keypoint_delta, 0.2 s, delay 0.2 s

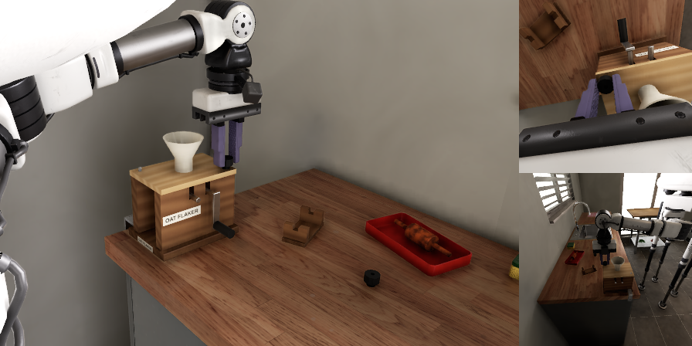R -43 303 803, 1 100 0, -74 1 -67, 22. Base. Camera 1261, 2 38 92, 100 -5 0

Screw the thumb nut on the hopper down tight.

R497501502488500465511500530 B500500500
